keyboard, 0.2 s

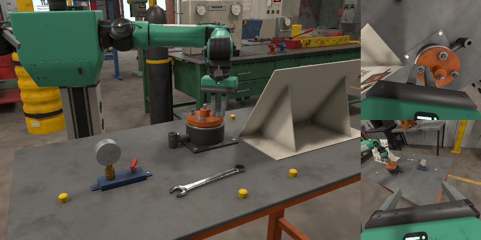R -543 90 903, 75 53 -40, -50 4 -87, 110. L 120 322 937, 0 100 -1, -94 0 33, 18. Base. Camera 426, -1 35 94, 100 2 0

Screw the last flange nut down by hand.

L> e23 x6
